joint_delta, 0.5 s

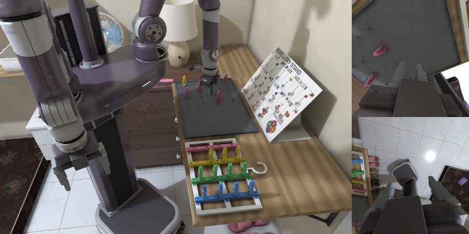R joints 21 23 2 147 2 7 -2, 280 -270 271, 1 0 -100, -34 -94 0, 94. L joints 65 18 70 88 6 3 -63, 173 427 114, 1 0 -100, 14 -99 0, 30. Torso joints 886. Base. Camera 743 -407 802, -53 56 -63, 74 67 -3

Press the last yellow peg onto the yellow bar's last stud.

R500500500501496499504500 L745564450447440540532500 B500500500
